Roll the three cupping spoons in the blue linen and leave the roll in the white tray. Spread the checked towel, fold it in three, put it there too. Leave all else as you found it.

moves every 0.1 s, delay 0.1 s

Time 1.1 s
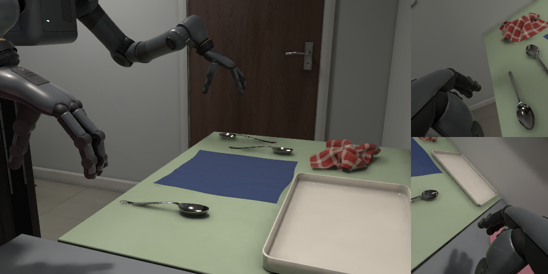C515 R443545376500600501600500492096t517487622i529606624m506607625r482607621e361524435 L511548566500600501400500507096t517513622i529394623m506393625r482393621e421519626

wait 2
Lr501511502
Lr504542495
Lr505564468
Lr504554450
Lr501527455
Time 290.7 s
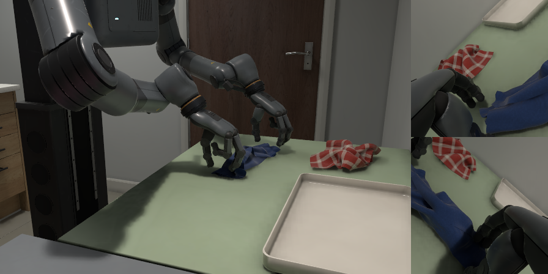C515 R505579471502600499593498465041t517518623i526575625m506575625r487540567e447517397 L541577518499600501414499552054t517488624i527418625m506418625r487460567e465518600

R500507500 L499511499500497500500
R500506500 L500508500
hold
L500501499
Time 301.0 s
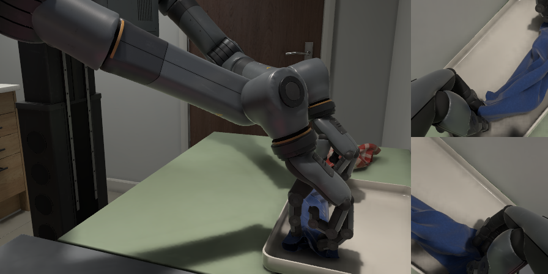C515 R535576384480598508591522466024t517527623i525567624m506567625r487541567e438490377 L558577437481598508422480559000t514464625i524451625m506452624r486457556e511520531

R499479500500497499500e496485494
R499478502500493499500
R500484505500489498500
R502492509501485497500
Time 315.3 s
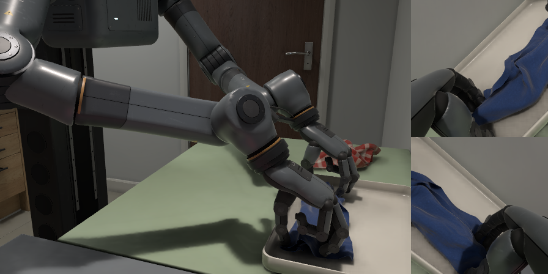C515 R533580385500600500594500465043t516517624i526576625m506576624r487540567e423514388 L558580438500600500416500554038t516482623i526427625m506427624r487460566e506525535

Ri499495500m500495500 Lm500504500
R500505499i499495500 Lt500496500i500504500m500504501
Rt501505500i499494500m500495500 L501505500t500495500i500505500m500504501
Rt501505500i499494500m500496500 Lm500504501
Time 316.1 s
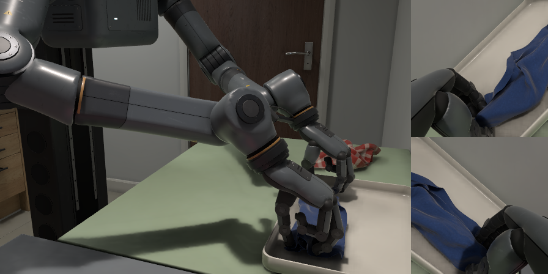C515 R533580385500600500594500465024t516524624i525563625m506564624r487540567e423514388 L558580438499600500416499554023t516478624i525438625m506438624r487460566e506525535

R500506499t501506500i499494500m500495501 L501504500t501492499i500505500m500504500
Rt501506499i499494499m500495500 Lt501491499i499505500m500504500
Rt501507500i499493500m500495500 L502505500t500492499i499506499m500504500
Ri499494500m500494500 Lt500494500i499506500m500504500
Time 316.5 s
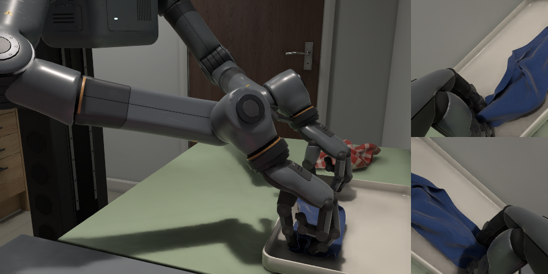C515 R534580384500600500594500465013t516528624i524556625m506559625r487540567e423514388 L558580438499600499416500554012t517472624i524443625m506443624r487460566e506525535

R500505499t500506500i499494500m500495500 Lt500494500i499506500m500504500
Rt500507500i499492499m500495500 Lt500494500i499505500m500504500
Rt500508499m500494499 Lt500492499i499507498m500504500
Rt501506499 Lt500491499m500505500
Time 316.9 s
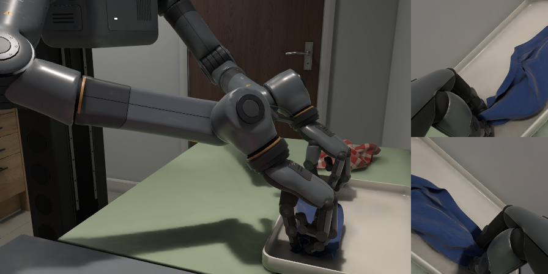C515 R534580385500600500594500465003t516532625i524551625m506553625r487540567e423514388 L558580438499600499416500554005t516470625i524448625m506448624r487460566e506525535

Rt501503499i500498500m500494500 Lt501490499m500505500
Rt502518494i499493497m500494496r500500499
Rt504531487i499485493m500488492r500500497 Lt502481494i499507497m500506496r500500499
Rt506542479i498479490m500484488 Lt504467486i499516493m500513492r500500497
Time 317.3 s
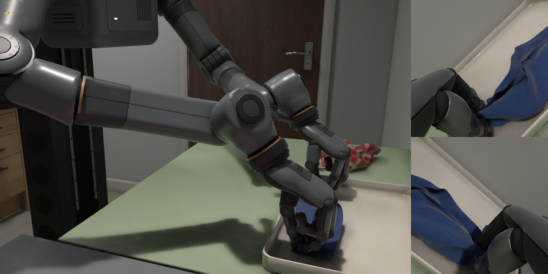C515 R534580384500600500594500465000t516534624i524551625m506550625r487540566e423514388 L558580438499600499416500554001t516468625i524449625m506451625r487460566e506525535

Rt506540480m500483489r500500497 L501505500t506457478i498522490m500518488
Rr500500497 Lr500500497
Rr500500497 Lt507459479r500500497
R499506499t507540479r500500497 L500505501
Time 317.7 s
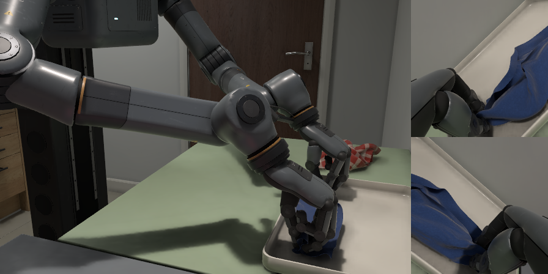C515 R534580384500600500594500465000t516535624i524551625m506551624r487540562e423514388 L558580437499600499416500554000t515466624i524451624m506452624r487459563e506525535

Rr500500497 Lt507458478r500500497
Li498521489r500500497
R499505499i498478490r500501497 L500505502
L499505502r500499497
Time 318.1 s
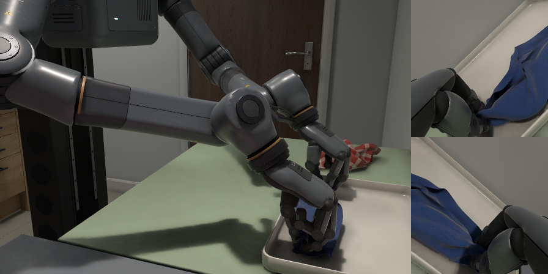C515 R534580385500600500594500465000t516535624i524551625m506551624r487541559e423514388 L558580438500600499416500554000t516465624i524450625m506452624r487459559e506525535

Rm500482489 Lm500518489
Rt507541479r500501499 L499506501
R499506499 Lr500499499
Rr500501499 L499506502
hold
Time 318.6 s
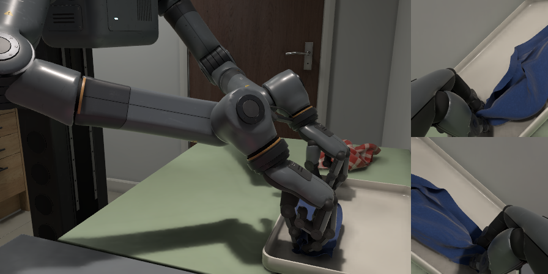C515 R534580384500600500594500465000t516535624i524550625m506551624r487542557e423514388 L558580438500600499416500554000t516465624i524450625m506452624r487458557e505525536

L499506502r500499500
hold
R499505499
hold
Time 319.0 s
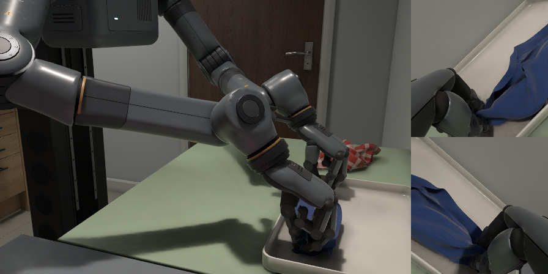C515 R534580384500600500594500465000t516535624i524550625m506551624r486543556e423514388 L557580438500600499416500554000t516465624i524450625m506452624r486457557e505525536

L499505502
hold
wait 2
R499498499501501503500 L500498501502500503500
R499491499501501505500 L500491501503501505500
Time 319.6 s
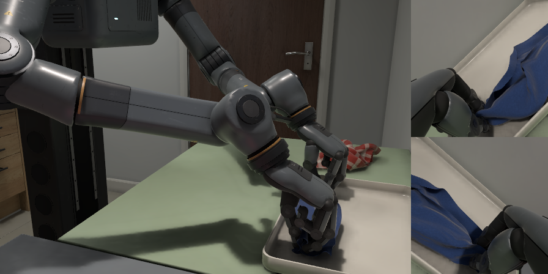C515 R534580384500600500594500465000t516535624i524550625m506551624r486543556e423514388 L557580438500600499416500554000t516465624i524450625m506452624r486457557e505526536

R500484499502500506500m500482489 L500484500503502505500
R500480500502500506500 L500480500503502506500
R499480500502500506500 L499480500503502506500
R499482500502500505500 L499483500503501505500
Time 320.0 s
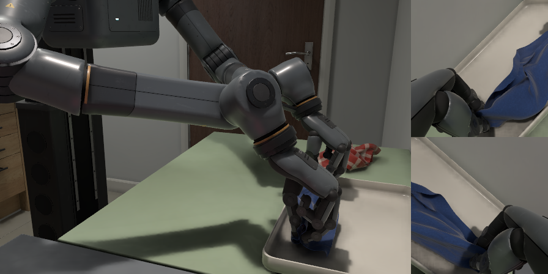C515 R533575384491600503593509465000t515535624i524550625m506550624r486543556e425511385 L557574438491600504417491556000t516465624i524450625m506452624r486457557e508523535

R500490500501500503500 L500491501
R500496500 L500496500
hold
hold
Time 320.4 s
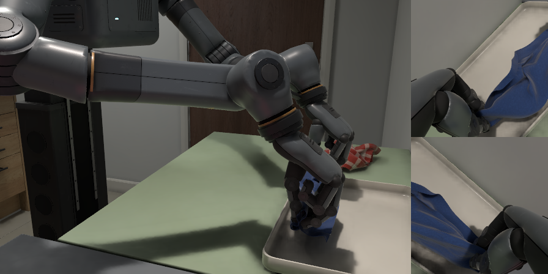C515 R533570385487599505593514465000t515535624i524550625m506550624r486543556e426508384 L556570439487599506418486556000t516465624i524450625m506452624r486457557e509522534

hold
hold
hold
hold
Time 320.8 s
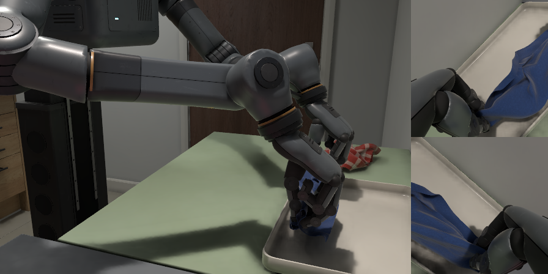C515 R533570385487599505593514465000t515535624i524550625m506550624r486543556e426508384 L556569438487599506418486556000t516465624i524450625m506452624r486457557e509522534

R500500500500500501500 L500500501500501501500
R498497500501500503500 L498497502501502503500
R495493501503501506500 L495494502502503506500
R492490503504501510500 L492491503503504510500
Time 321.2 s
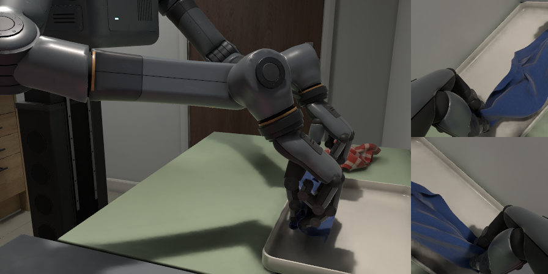C515 R532569385484598506592518465000t515535624i524550625m506550624r486543556e428507383 L555569439484598508420483557000t516465624i524450625m506452624r486457557e510521533

R490489504505500514500 L490489505503505513500
R489490505506499515500 L489490505504505515500
R489493505506500516500 L488493505505504516500
R488497504506500516500 L487497505506503516500m500518488
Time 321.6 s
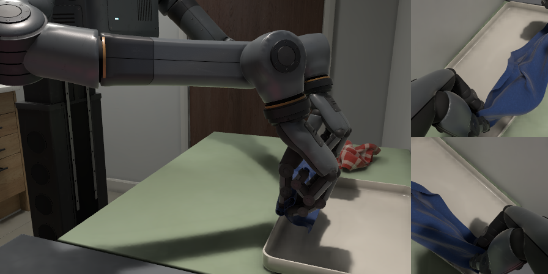C515 R527565387465592514586538467000t515535624i524550625m506550624r486543556e433504382 L550565441466593515429464561000t516465624i524450625m506452625r486457557e512518531

R488499504507500516500 L488499505506502516500e509488492
R488501505507500516500 L488500506507500516500e513485494
R488501505506500515500 L488501506507500516500e512485493
R488501505506500515500 L488502506506500516500e510486493
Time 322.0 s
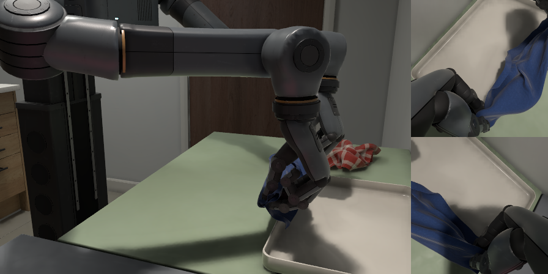C515 R521564389444579523574561472000t515535624i524550625m506550624r486543556e440503383 L544564444445580524442443558000t516465624i524450625m506452625r486457557e517513527

R489500504505500514500 L489501505506500514500t507459479e509486492
R491500503504500511500 L492500504505500511500e506489493
R494500502503500508500 L494500503503500508500e504492495
R497500501
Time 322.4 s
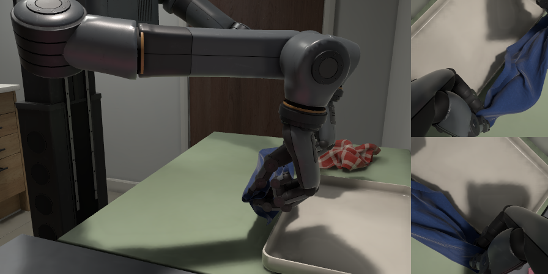C515 R516564391431567528563574477000t515535624i524550625m506550624r486543556e444503384 L539564446432567530453429553000t516465624i524450625m506452624r486457557e519509525

hold
L499500500
hold
hold
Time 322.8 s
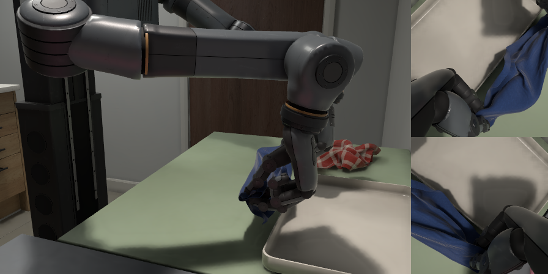C515 R516564392429564529560577478000t515535624i524550625m506550624r486543556e445502385 L539564446430564530456427552000t516465624i524450625m506452624r486457557e519508524

L500499501500500501500
hold
hold
L500500500
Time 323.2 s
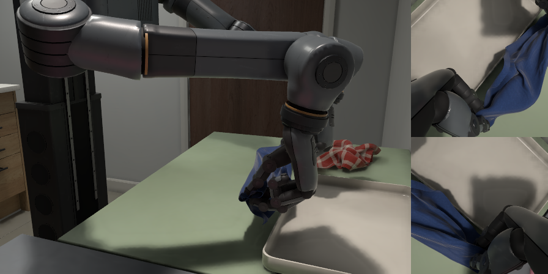C515 R516564392429564529560577478000t515535624i524550625m506550624r486543556e445503385 L538564446429564530456426552000t516465624i524450625m506452624r486457557e519508524

hold
hold
hold
hold
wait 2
